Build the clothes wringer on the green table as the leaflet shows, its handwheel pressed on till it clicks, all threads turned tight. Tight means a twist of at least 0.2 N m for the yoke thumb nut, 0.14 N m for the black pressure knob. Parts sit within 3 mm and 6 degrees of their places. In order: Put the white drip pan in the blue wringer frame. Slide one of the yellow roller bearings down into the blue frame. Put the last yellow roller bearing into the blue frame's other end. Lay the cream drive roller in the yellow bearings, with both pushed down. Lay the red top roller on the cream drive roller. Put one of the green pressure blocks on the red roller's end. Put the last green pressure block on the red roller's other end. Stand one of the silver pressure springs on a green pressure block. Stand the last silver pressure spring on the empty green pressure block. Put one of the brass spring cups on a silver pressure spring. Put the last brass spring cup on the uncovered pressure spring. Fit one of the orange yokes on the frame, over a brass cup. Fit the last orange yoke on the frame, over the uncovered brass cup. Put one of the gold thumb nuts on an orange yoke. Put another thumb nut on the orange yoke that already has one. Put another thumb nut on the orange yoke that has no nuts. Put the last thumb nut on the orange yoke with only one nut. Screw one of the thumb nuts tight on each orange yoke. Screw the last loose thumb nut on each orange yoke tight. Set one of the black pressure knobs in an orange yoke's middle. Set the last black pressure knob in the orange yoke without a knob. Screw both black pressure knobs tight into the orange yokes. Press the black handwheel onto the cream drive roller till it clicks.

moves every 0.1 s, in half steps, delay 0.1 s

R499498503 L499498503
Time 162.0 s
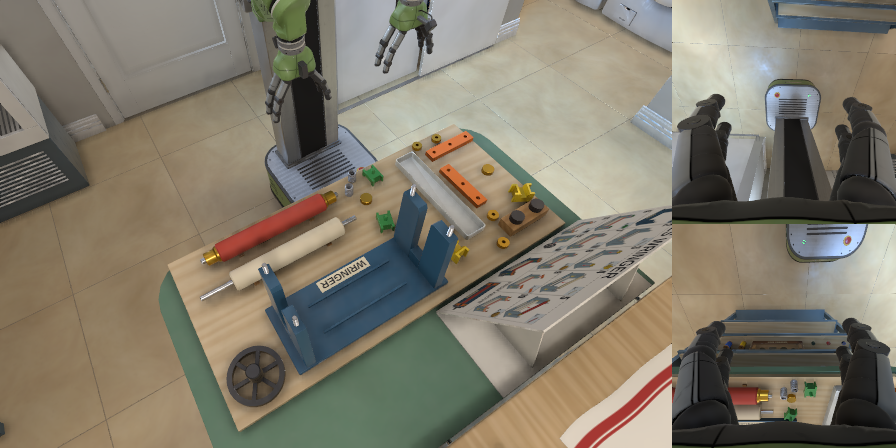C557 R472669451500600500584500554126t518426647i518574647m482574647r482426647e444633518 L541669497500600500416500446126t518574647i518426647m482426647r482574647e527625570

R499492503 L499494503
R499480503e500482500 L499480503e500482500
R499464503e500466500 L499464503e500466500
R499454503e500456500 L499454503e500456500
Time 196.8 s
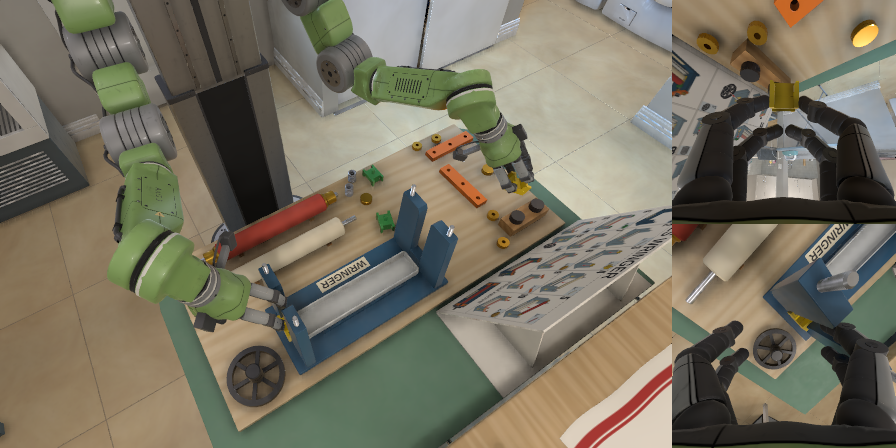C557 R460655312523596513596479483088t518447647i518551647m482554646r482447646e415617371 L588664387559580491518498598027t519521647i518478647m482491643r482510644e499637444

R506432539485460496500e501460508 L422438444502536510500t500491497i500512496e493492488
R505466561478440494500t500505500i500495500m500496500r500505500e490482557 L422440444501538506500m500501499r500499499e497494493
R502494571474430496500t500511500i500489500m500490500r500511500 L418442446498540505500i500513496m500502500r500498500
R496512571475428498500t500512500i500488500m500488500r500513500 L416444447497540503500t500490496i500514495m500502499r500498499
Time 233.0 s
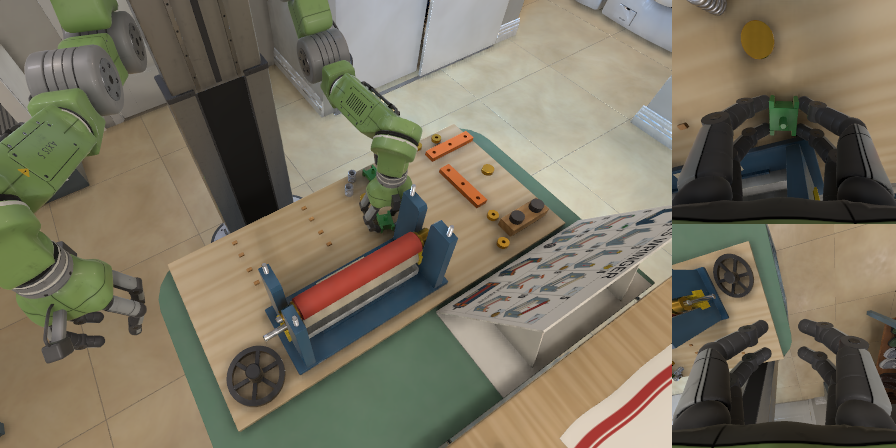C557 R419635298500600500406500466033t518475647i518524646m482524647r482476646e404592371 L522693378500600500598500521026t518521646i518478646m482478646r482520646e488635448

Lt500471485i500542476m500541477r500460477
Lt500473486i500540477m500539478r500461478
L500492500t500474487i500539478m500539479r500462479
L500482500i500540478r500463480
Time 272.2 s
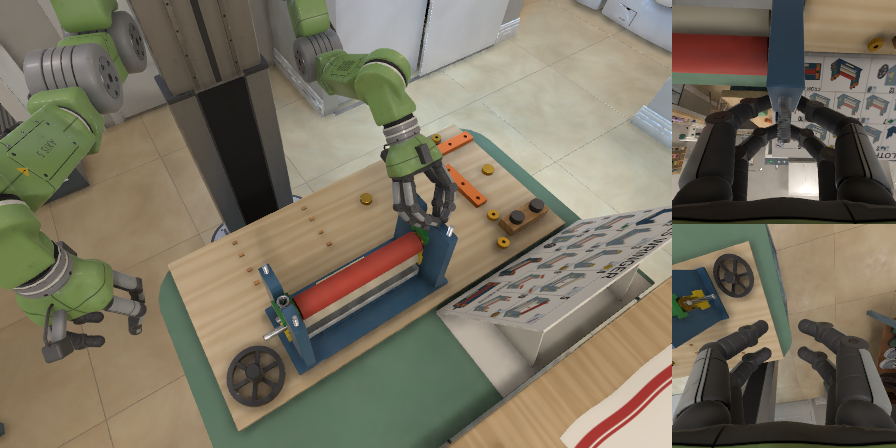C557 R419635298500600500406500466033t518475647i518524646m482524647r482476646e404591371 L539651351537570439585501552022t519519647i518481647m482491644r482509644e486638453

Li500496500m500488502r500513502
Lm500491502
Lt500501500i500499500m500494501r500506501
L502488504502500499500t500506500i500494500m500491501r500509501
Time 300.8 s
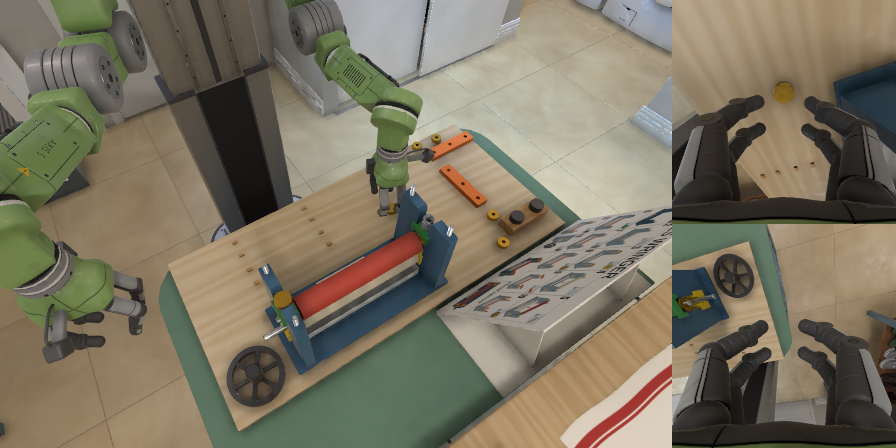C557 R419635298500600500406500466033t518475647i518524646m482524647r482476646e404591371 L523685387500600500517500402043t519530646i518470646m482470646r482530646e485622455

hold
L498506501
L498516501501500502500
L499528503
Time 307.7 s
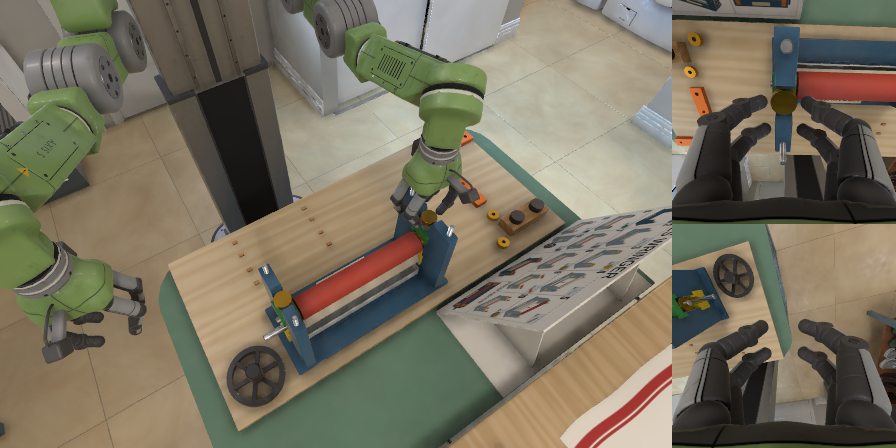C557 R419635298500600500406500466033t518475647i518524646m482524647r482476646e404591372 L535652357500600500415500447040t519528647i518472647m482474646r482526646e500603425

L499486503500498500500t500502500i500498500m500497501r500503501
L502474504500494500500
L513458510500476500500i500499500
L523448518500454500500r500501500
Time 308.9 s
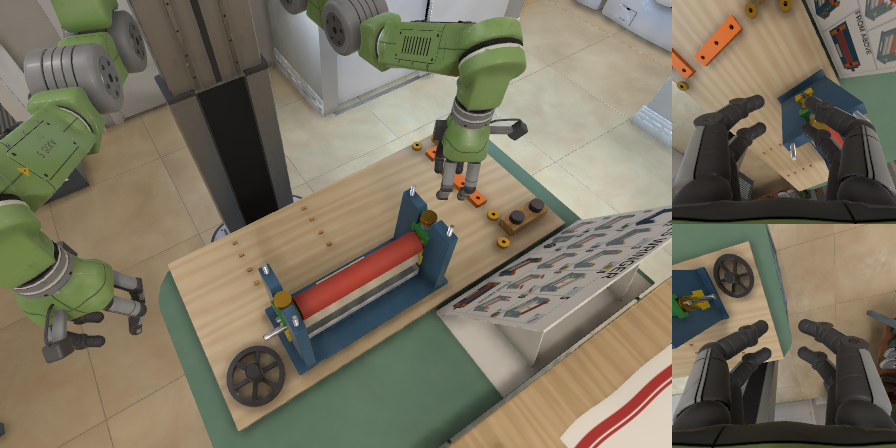C557 R419635298500600500406500466033t518475647i518524646m482524647r482476646e404591372 L549645368500600499506499400044t519530647i518470647m482470647r482530647e506605429

L530532539500424500500
L530534539500424500500
L529536542500424500500
L529540542500424500500
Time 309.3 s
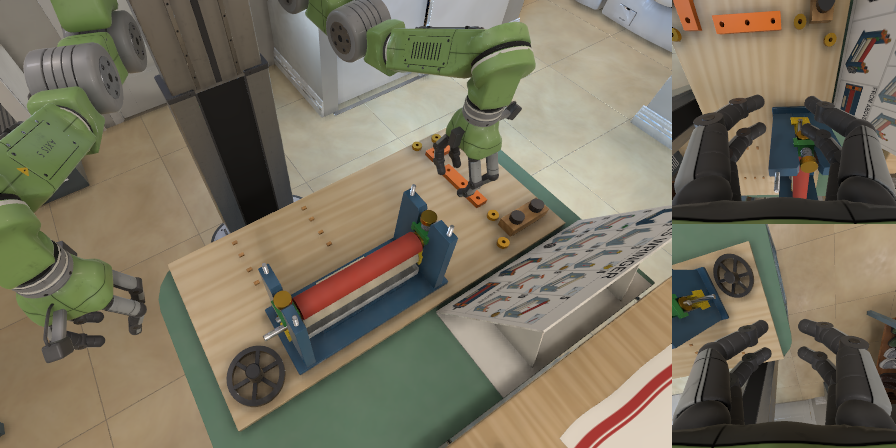C557 R419635298500600500406500466033t518475647i518524646m482524647r482476646e404591372 L556652376500600499559499419044t519530647i518470647m482470647r482530647e507612433

L528544545500424500500
L527546547500424500500
L526548550500424500500
L526552550500422500500
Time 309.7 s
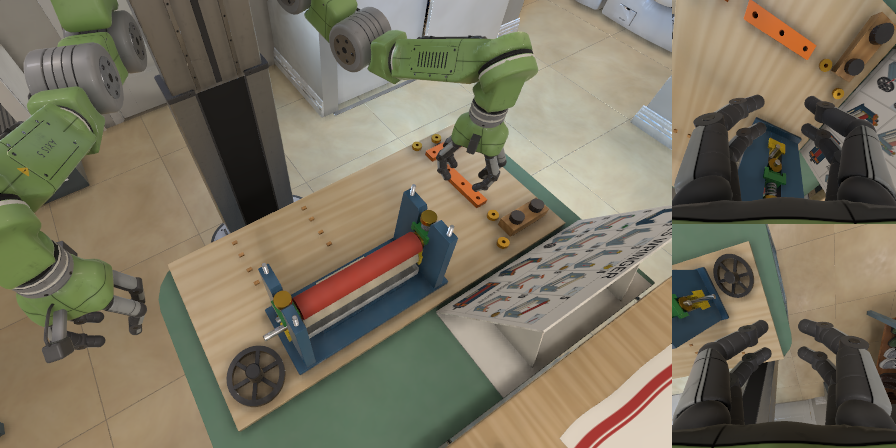C557 R419635298500600500406500466033t518475647i518524646m482524647r482476646e404591372 L562662385500600499593500463044t519530647i518470647m482470647r482530647e508621438

L525554552500422500500
L526558554502424499500
L525564557503424501500
L522564556500428500500
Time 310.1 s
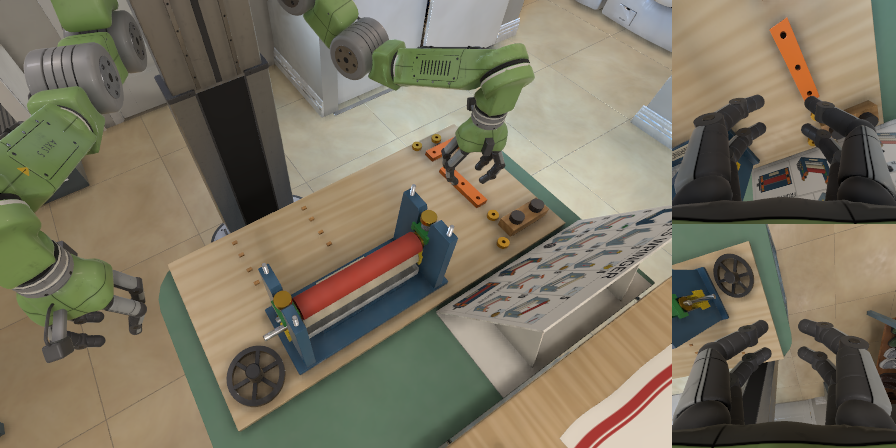C557 R419635298500600500406500466033t518475647i518524646m482524647r482476646e404591372 L568674396500600500598500519044t519530647i518470647m482470647r482530647e508629443

L518550547500444500500
L512536534500462500500
L505518517501480497500
hold
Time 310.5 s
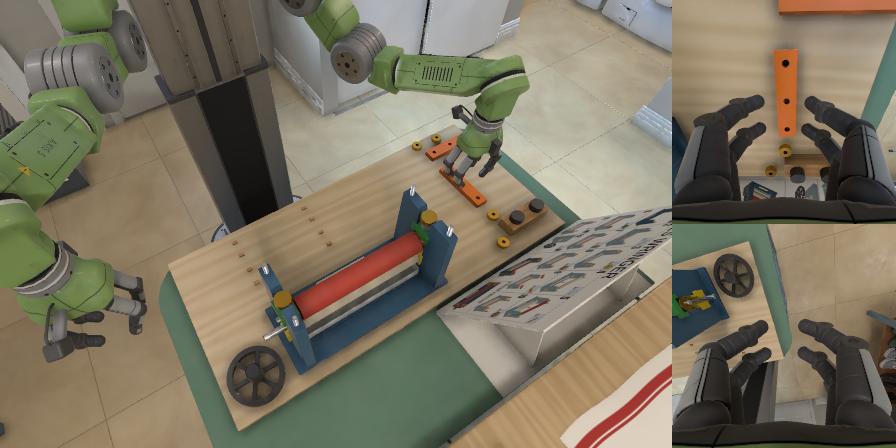C557 R419635298500600500406500466033t518475647i518524646m482524647r482476646e404591372 L571684405499600500585501553044t519530647i518470647m482470647r482530647e507633446

hold
L499498503
L499500503
L499510503
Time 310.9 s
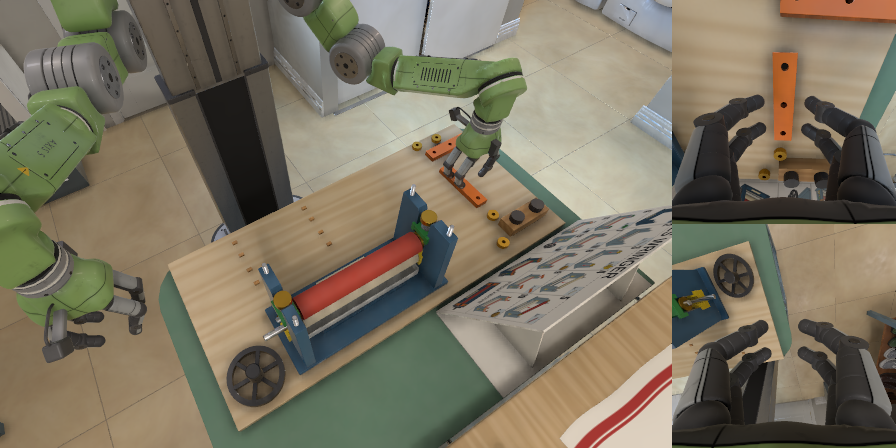C557 R419635298500600500406500466033t518475647i518524646m482524647r482476646e404591371 L571684405500600500584500554044t519530647i518470647m482470647r482530647e507633446

L498522501498500501500
L500534500
L500538500
L498532501
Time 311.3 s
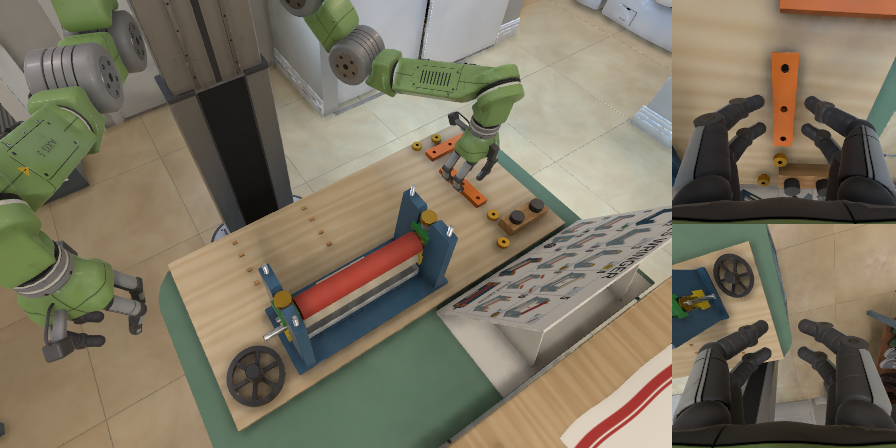C557 R419635298500600500406500466033t518475647i518524646m482524647r482476646e404591371 L571690405500600500584500554044t519530647i518470647m482470647r482530647e507634446

L498520501500500500500t500497500i500503500m500504500r500497500
L499508503t500492500i500509500m500509500r500491500
Lt500496500i500502500m500502500r500498500
Lt500489497i500516495m500517495r500484495
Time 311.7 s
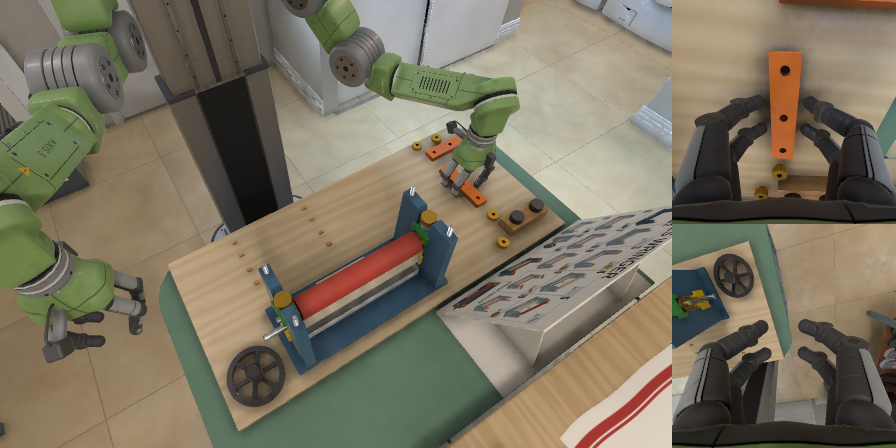C557 R419635298500600500406500466033t518475647i518524646m482524647r482476646e404591372 L571694405500600500584500554035t519525647i518474647m482474647r482526647e506635447

Lt500476490i500534484m500536483r500466484
Lt500465481i500549470m500549469r500451470
Lt500465480i500547468m500548467r500452468
Li500546469m500547468
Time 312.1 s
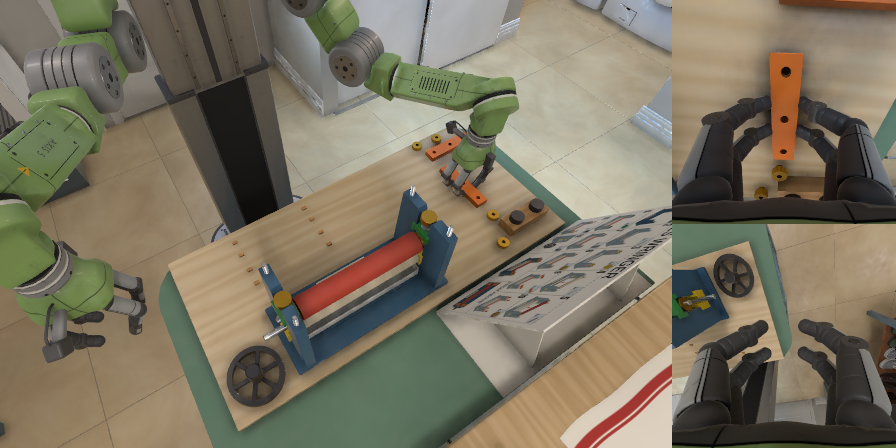C557 R419635298500600500406500466033t518475647i518524646m482524647r482476646e404591371 L571694405500600500584500554023t519520645i518481644m482481645r482520645e506635447

hold
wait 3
L498496501
hold
hold
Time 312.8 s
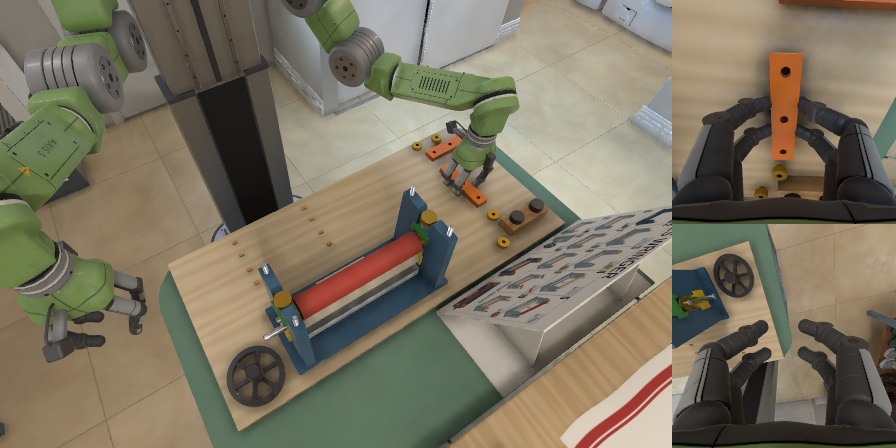C557 R419635298500600500406500466033t518475647i518524646m482524647r482476646e404591372 L571694405500600500584500554023t519520645i518481644m482481645r482520645e506635447

hold
L498482501
L498464501
L495434498
L489410494
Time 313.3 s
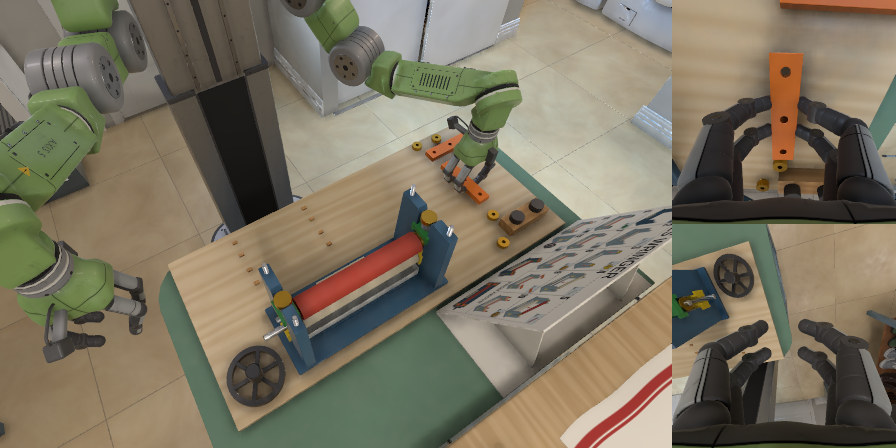C557 R419635298500600500406500466033t518475647i518524646m482524647r482476646e404591372 L571687404500600500584500554023t519520645i518481644m482481645r482520645e506634446

L482392484497500499500
L473392477496500500500
L462396466496500500500
L454402459496502500500
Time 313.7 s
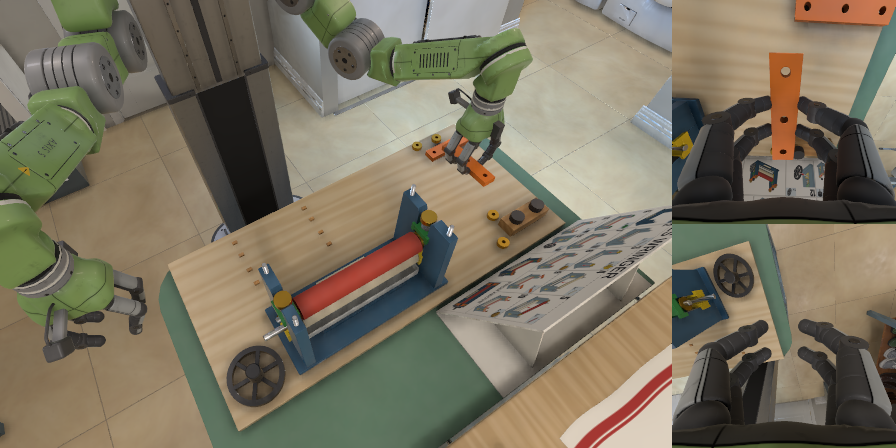C557 R419635298500600500406500466033t518475647i518524646m482524647r482476646e404591372 L566665399501600497584501554023t519520645i518481644m482481645r482520645e506627445

L444410452496502500500
L437418444496500500500
L430428439496500500500
L427436436496500500500
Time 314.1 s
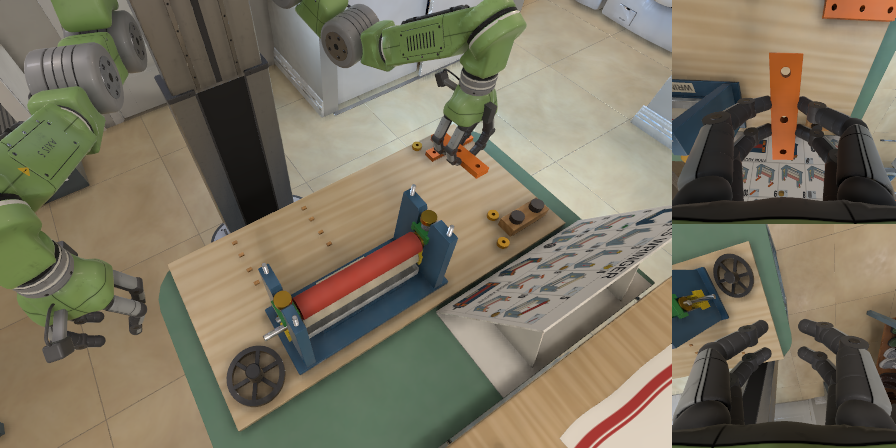C557 R419635298500600500406500466033t518475647i518524646m482524647r482476646e404591372 L553647388502600494584501554023t519520645i518481644m482481645r482520645e502617441

L423446433496500500500
L422454429496500500500
L419464428496502500500
L418470426
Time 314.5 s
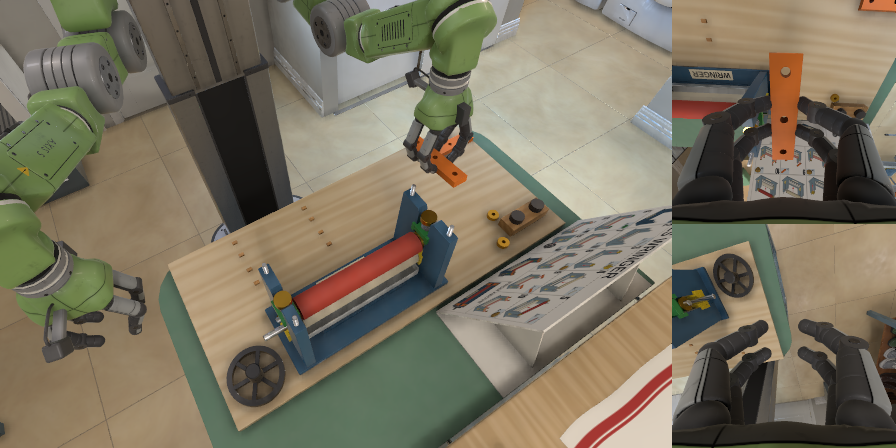C557 R419635298500600500406500466033t518475647i518524646m482524647r482476646e404591372 L537638372503600491585502553023t519520645i518481644m482481645r482520645e498610436

L417474425
L417480425498500501500
L416484425
L416490425
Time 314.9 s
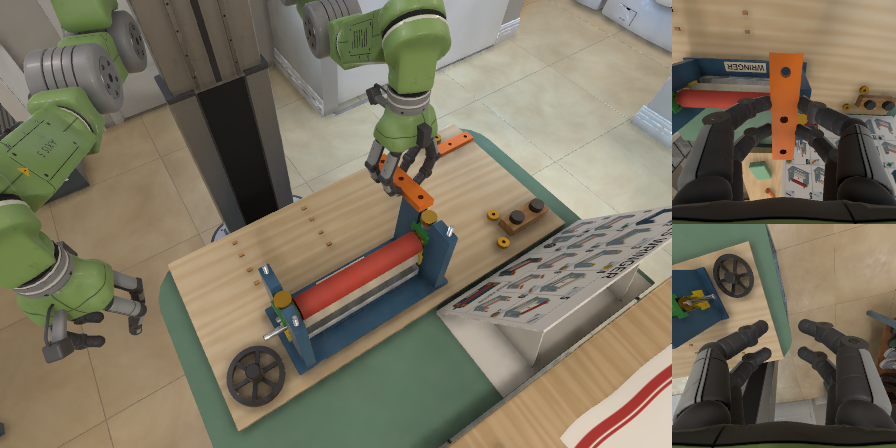C557 R419635298500600500406500466033t518475647i518524646m482524647r482476646e404591372 L519634356504600491585502553023t519520645i518481644m482481645r482520645e494606427

L415494423501500502500
L415496423503502501500
L417500425503502503500
L417504425503500503500
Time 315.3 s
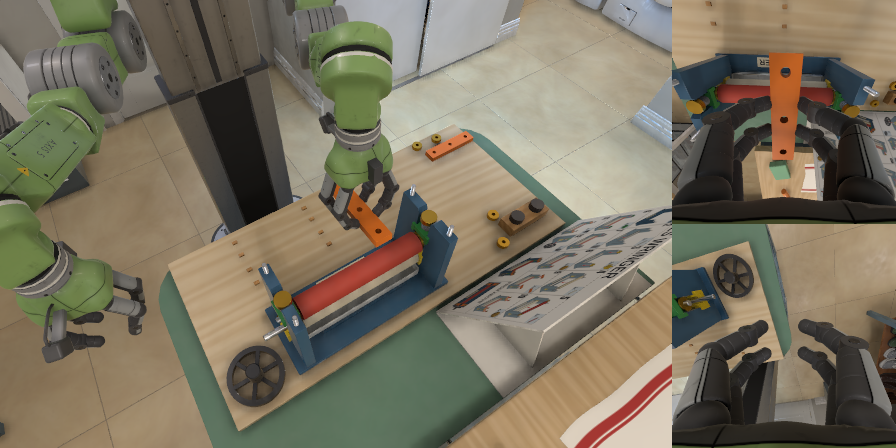C557 R419635298500600500406500466033t518475647i518524646m482524647r482476646e404591372 L501634339503600494585501552023t519520645i518481644m482481645r482520644e488604413

L419506424503500503500
L417506425505500502500
L418508426506500504500
L422508429504502505500
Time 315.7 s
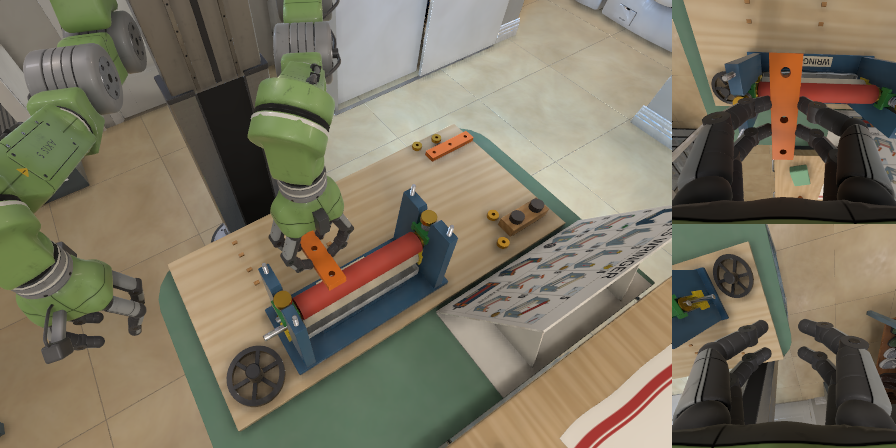C557 R418635298500600500406500466033t518475647i518524646m482524647r482476646e404591372 L483636323501600500585499553023t519520645i518481644m482481645r482520644e481599396

L439504444
L460500463498500501500
L482498484
hold
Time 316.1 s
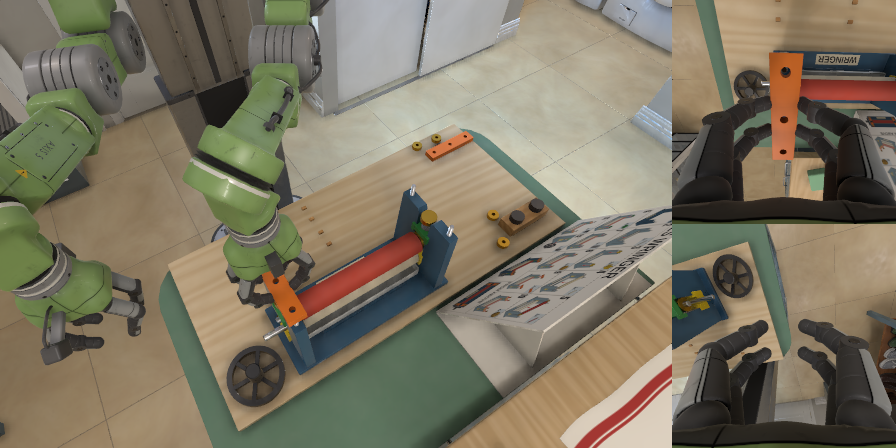C557 R418635297500600500406500466033t518475647i518524646m482524647r482476646e404591372 L472637313501600501585499552023t519520645i518481644m482481645r482520644e477594388

Le504460505
Le504458505
hold
hold
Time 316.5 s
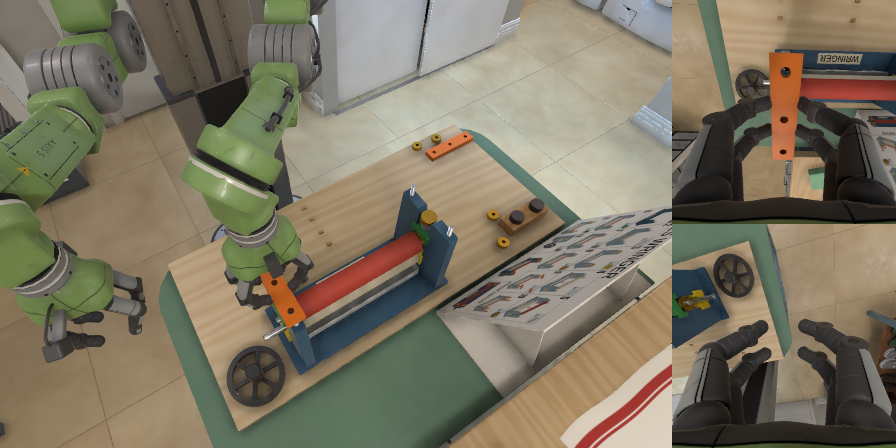C557 R419635298500600500406500466033t518475647i518524646m482524647r482476646e404591372 L473637313500600500585500552023t519520645i518481644m482481645r482520644e477595388

L502498504
hold
hold
L502496506
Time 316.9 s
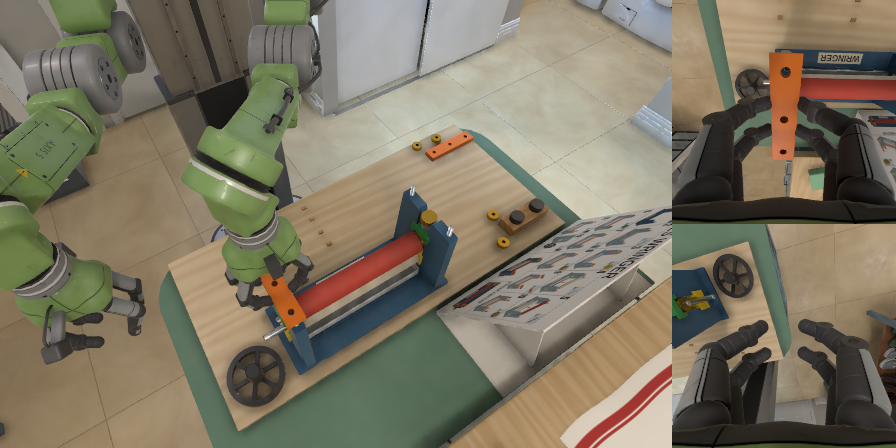C557 R418635298500600500406500466033t518475647i518524646m482524647r482476646e404591372 L473637313500600500585500552023t519520645i518481644m482481645r482520644e477595388

hold
hold
L502500506
L502504506
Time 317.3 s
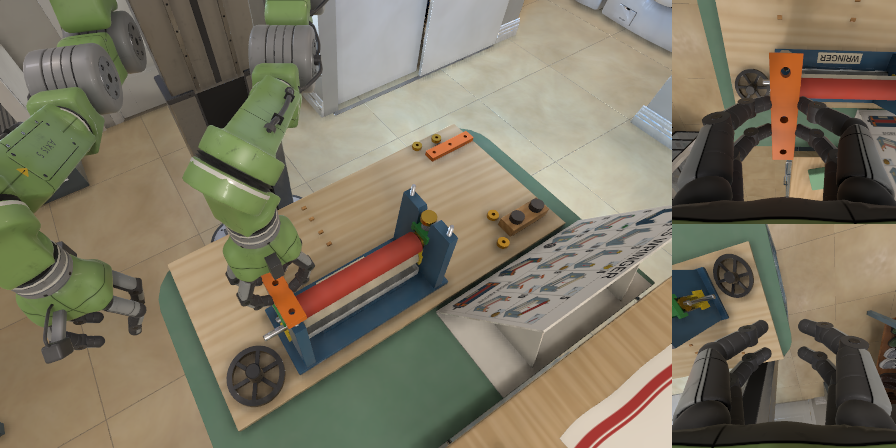C557 R418635298500600500406500466033t518475647i518524646m482524647r482476646e404591372 L473637313500600500585500552023t519520645i518481644m482481645r482520644e477595388

L503510507
L503514507499500503500
L502518506
L501520506
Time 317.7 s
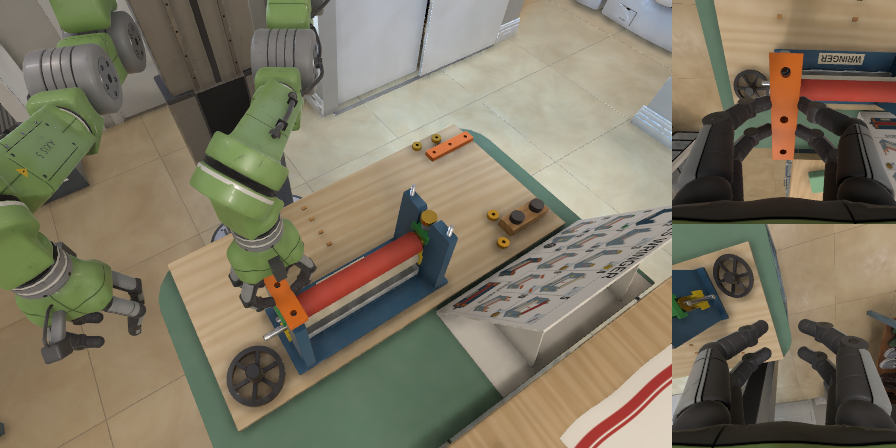C557 R418635298500600500406500466033t518475647i518524646m482524647r482476646e404591372 L474641313499600500585501552023t519520645i518481644m482481645r482520644e478597389

L500526504
L500530504
L502524504
L502514506
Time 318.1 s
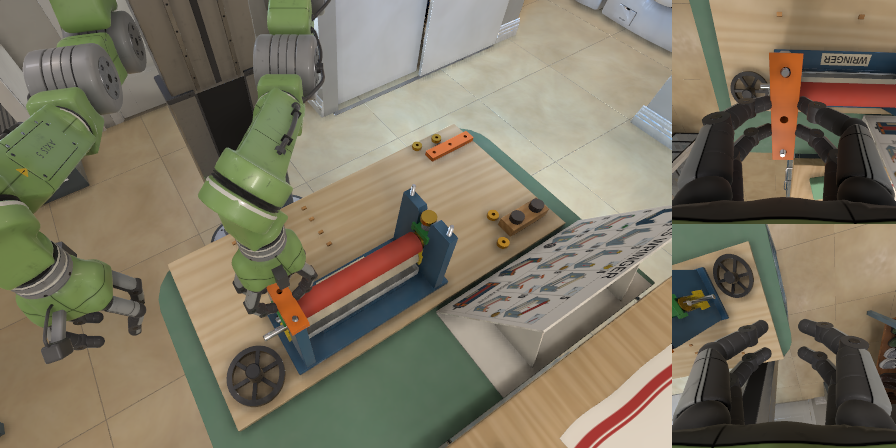C557 R418635298500600500406500466033t518475647i518524646m482524647r482476646e404591372 L474647313499600500585501552023t519520645i518481644m482481645r482520644e478600390

hold
hold
L500500504t500474487i500538479m500538479r500462479
Lt500491497i500514495m500515495r500485495
Lt500501500i500500501m500500501r500500501
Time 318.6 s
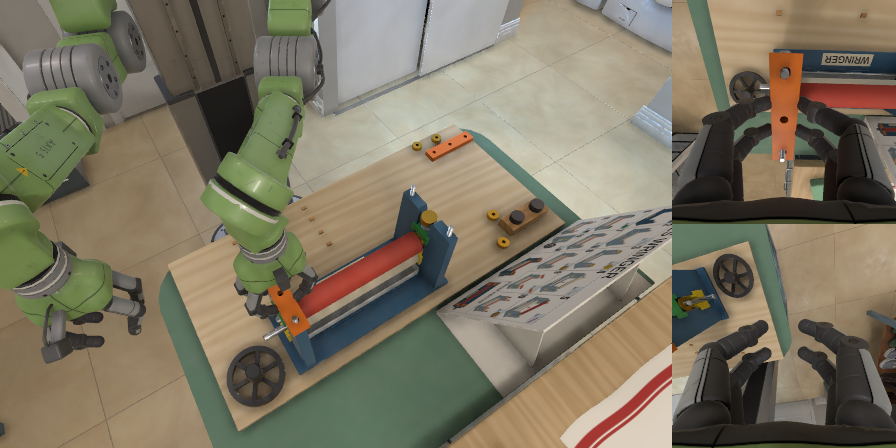C557 R418635298500600500406500466033t518475647i518524646m482524647r482476646e404591372 L473647313499600500585501552023t519520645i518480645m482480645r482520645e477600390

Lt500501500i500499500m500499500r500501500
Lt500502500i500499500m500499500r500501500
Li500499499m500499499r500501499
Lt500503500i500497500m500497500r500503500
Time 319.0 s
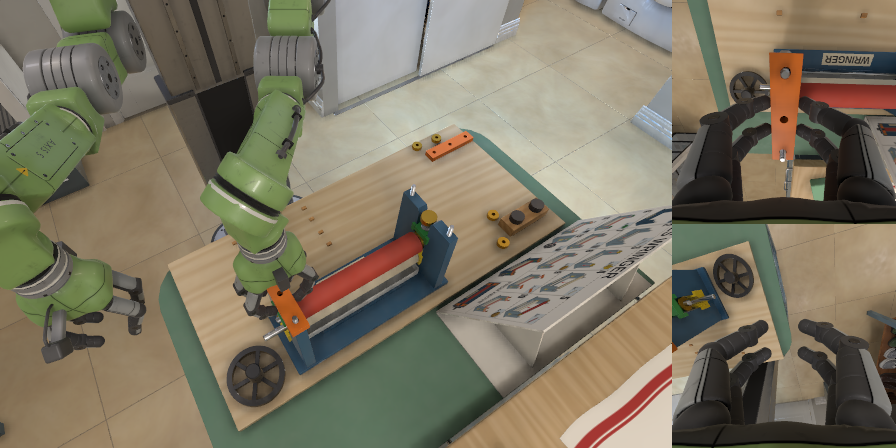C557 R418635298500600500406500466033t518475647i518524646m482524647r482476646e404591372 L473647314499600500585501552029t519523645i518478645m482478646r482522645e477600390

Lt500503500
L502496506t500502500i500498500m500498500
L502486506t500502501i500497501m500496501r500503501
L506474508499498498500t500500501i500499501m500499501r500501501
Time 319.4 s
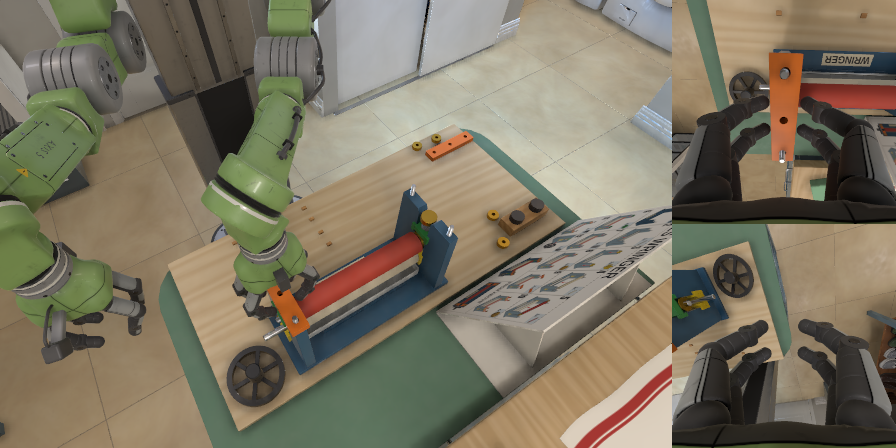C557 R418635298500600500406500466033t518475647i518524646m482524647r482476646e404591372 L474647314499600500585501552034t519526645i518475645m482475646r482525645e478600390

L521464528499492498500t500498501i500505500m500506500r500495500
L542460552497486497500t500500501i500500501m500501501r500500501
L559466572494478496500t500495499i500508498m500508498r500492498
L571474585496474495500t500501501i500497501m500497501r500502501
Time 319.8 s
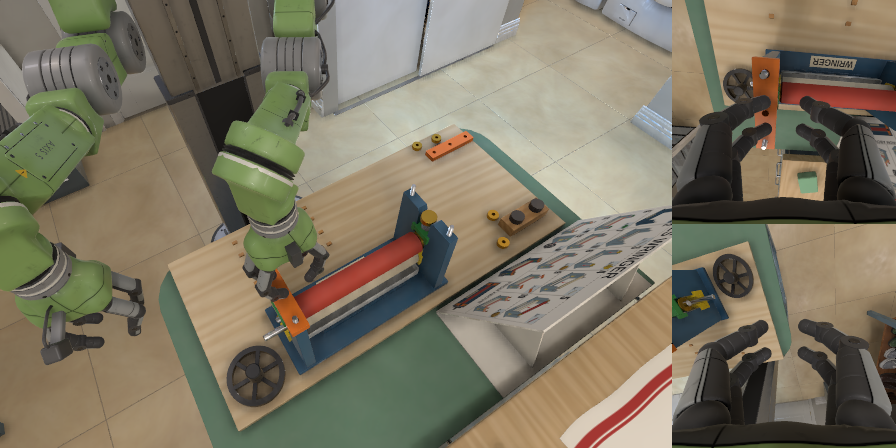C557 R418635298500600500406500466033t518475647i518524646m482524647r482476646e404591372 L481640322501600497580501560031t519525646i518477646m482477646r482523646e481605397

L577482589496472495500t500501500m500497500
L577486587497472497500
L578490586497470497500t500501500
L579494583497468497500
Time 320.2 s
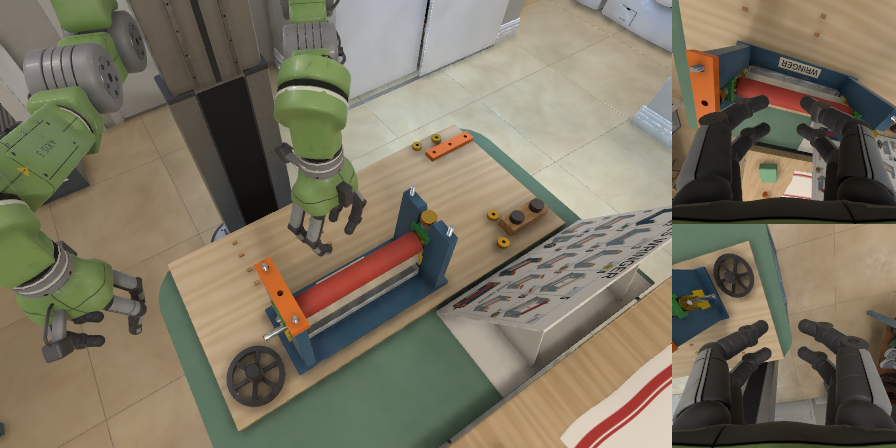C557 R419635298500600500406500466033t518475647i518524646m482524647r482476646e404591372 L497636340505600493566502575035t519525646i518475647m482475646r482525647e487607414

L580496585497464499500r500501500
L581498583497464499500
L583502582497464499500
L583504582498462501500
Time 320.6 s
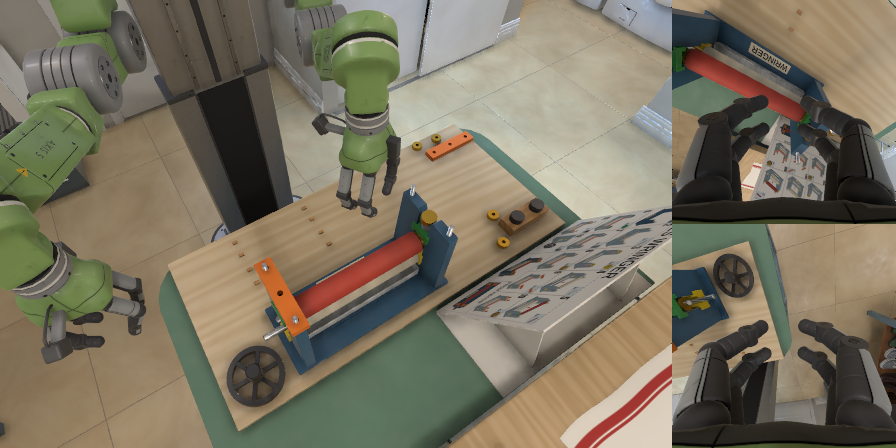C557 R418635298500600500406500466033t518475647i518524646m482524647r482476646e404591371 L514636356507599491545505589035t519525646i518475647m482475646r482525647e491609428

L583508582499460503500
L580512579499460503500
L576514576501462502500
L573518573501462502500
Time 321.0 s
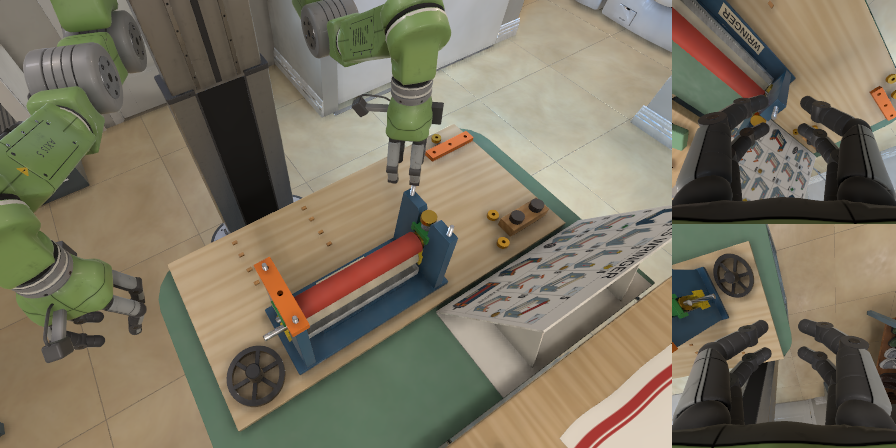C557 R419635298500600500406500466033t518475647i518524646m482524647r482476646e404591371 L531638372507599491518507598035t519525646i518475647m482475646r482525647e494612438

L572524571502460504500
L570532572502460506500
L567538575502462506500
L565544579502464506500
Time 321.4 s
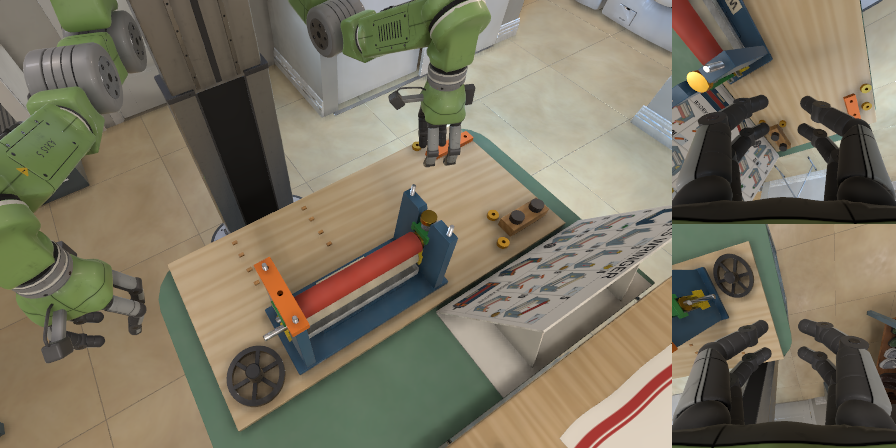C557 R419635298500600500406500466033t518475647i518524646m482524647r482476646e404591371 L546645387505600494489507599035t519525646i518475647m482475646r482525647e497616444

L559550581504466505500
L555554581504470505500
L549558583503474503500
L545560583505476502500
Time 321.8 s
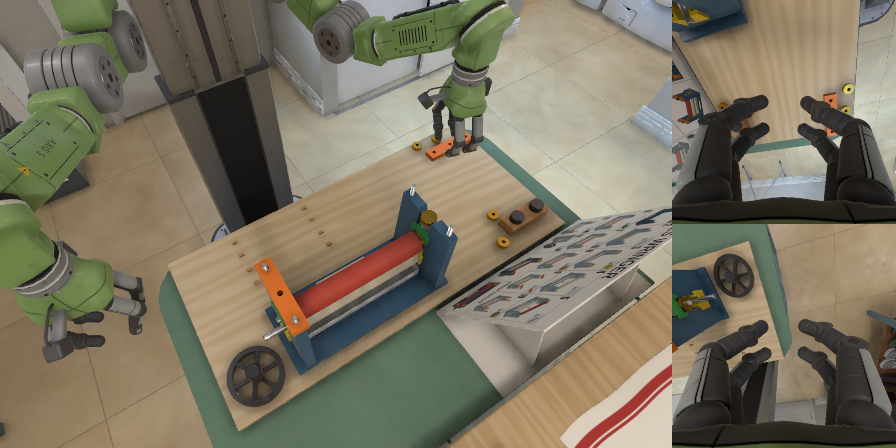C557 R419635298500600500406500466033t518475647i518524646m482524647r482476646e404591371 L558656405502600497467504594035t519525646i518475647m482475646r482525647e500623449

L543562584505480502500
L538564584503482503500
L536564584503484501500
L535562585502488499500
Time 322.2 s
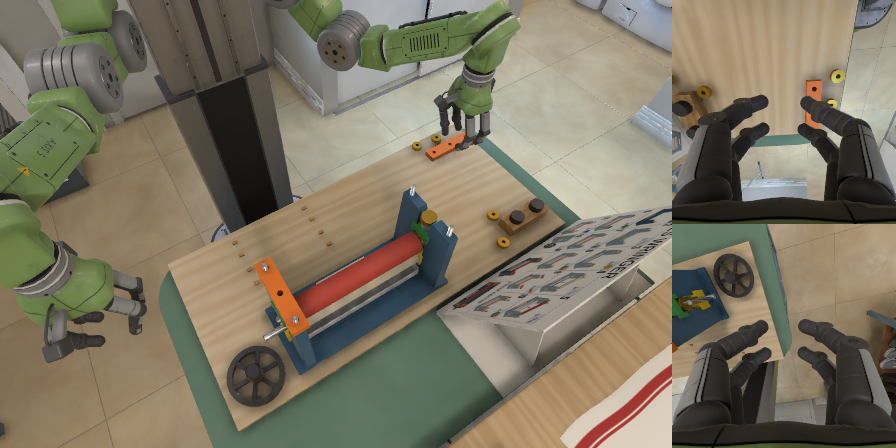C557 R419635298500600500406500466033t518475647i518524646m482524647r482476646e404591371 L567670422500600499454500589035t519525646i518475647m482475646r482525647e500631454

L533562586502490499500
L529558581502490499500
L521544565
L515530544502496499500
